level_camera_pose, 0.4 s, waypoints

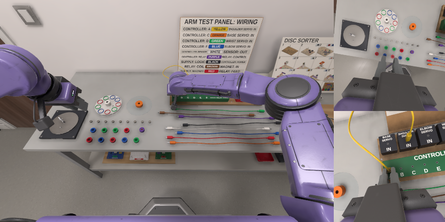R 49 530 543, 0 82 57, 100 0 -1, 11. L -291 347 296, 0 93 38, 100 0 0, 21. Head 0 52. Camera 593, 0 78 62, 100 0 0
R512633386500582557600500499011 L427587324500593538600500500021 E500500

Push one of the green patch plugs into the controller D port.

R512633386500583556600500499021 L427587324500593537600500500021
